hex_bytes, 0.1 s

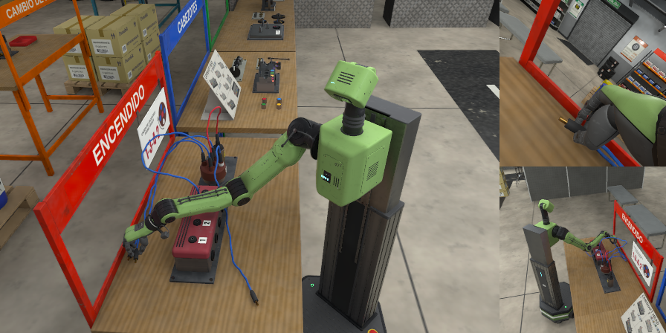R -452 1087 974, -19 98 1, -97 -18 -15, 10, tips 15 33 125, 24 58 126, 4 57 125, -13 53 122. Base. Camera 1149, -2 59 81, 100 3 0

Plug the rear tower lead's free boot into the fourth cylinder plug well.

7E482A78C7727B675BFFF800800800800800800800800800800800800800800800
